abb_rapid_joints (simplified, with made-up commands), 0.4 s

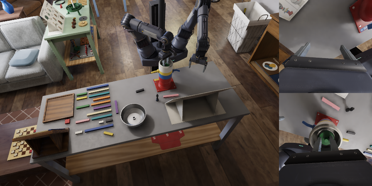R joints 4 26 41 91 -33 83 20, 432 -96 251, 0 0 -100, 41 -91 0, 27. L joints -25 28 -16 98 -14 59 -24, 459 157 153, 0 0 -100, -67 -74 0, 104. Torso joints 482. Base. Camera 1367 -424 1151, -62 6 -78, 21 98 -8
T_ROB_R: MoveAbsJ [3.5,26.4,40.9,91.5,-33.3,82.6,20.3], v10, fine, tool0;
T_ROB_R: g_MoveTo 27.5;
T_ROB_L: MoveAbsJ [-25.0,27.9,-16.1,98.4,-14.4,59.2,-23.6], v10, fine, tool0;
T_ROB_L: g_MoveTo 104.4;
Set_torso [482.4];
Set_base [0.0,0.0,0.0];

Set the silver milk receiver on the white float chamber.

T_ROB_R: MoveAbsJ [3.9,23.6,41.3,86.7,-31.3,88.6,16.6], v150, fine, tool0;
T_ROB_R: g_MoveTo 27.6;
T_ROB_L: MoveAbsJ [-26.6,24.1,-15.4,94.2,-14.2,67.2,-23.6], v150, fine, tool0;
T_ROB_L: g_MoveTo 59.1;
Set_base [0.0,0.1,0.0];
